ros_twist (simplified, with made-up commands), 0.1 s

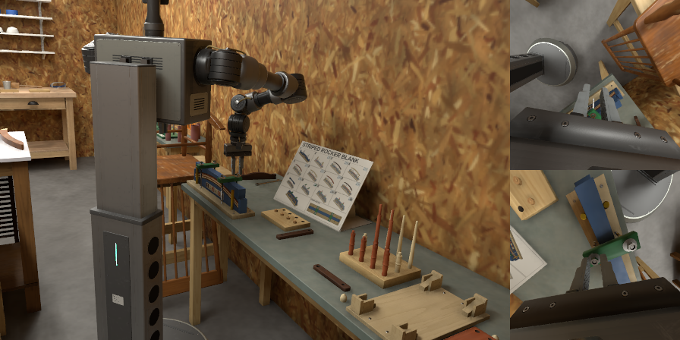R 405 -162 156, 0 0 -100, -66 75 0, 20. L 460 247 276, 0 0 -100, 100 -1 0, 20. Base. Camera -1223 -903 667, 89 36 -27, 39 -92 5

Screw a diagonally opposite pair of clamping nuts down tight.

right_twist: {linear: {x: 0.001, y: -0.004, z: -0.002}, angular: {x: -0.02, y: -0.02, z: 2.18}}
right_gripper: {position: 0.027}
left_twist: {linear: {x: 0.047, y: -0.249, z: -0.112}, angular: {x: 0.00, y: 0.01, z: 1.21}}
left_gripper: {position: 0.020}
cmd_vel: {linear: {x: 0.000, y: 0.000}, angular: {z: 0.00}}
